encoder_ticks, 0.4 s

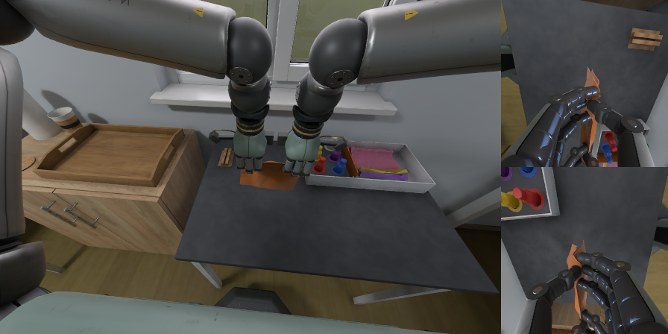R joints 130 24 -111 117 -71 25 2, 467 -87 197, 11 0 -99, -99 1 -11, 0, tips 0 -13 143, 23 -1 143, 0 3 147, -23 -7 143. L joints 129 16 -109 112 -70 26 5, 466 35 198, 10 0 -99, 99 -1 10, 0, tips 0 13 142, 23 10 142, 0 -3 146, -23 7 143. Torso joints 604. Base. Head 5 48. Camera 133 6 569, 66 6 -75, 9 -100 0
3530,2324,785,3380,1244,2327,2066,0,0,-13,143,23,-1,143,0,3,147,-23,-7,143,3513,2235,812,3323,1249,2340,2100,0,0,13,142,23,10,142,0,-3,146,-23,7,143,604,0,0,2048,2104,2594

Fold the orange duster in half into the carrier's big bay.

3557,2375,748,3381,1243,2322,2002,0,0,0,137,23,-1,143,0,-11,141,-23,-10,141,3508,2168,819,3250,1249,2344,2099,0,0,2,137,23,10,141,0,8,141,-23,11,141,604,0,0,2048,2104,2594
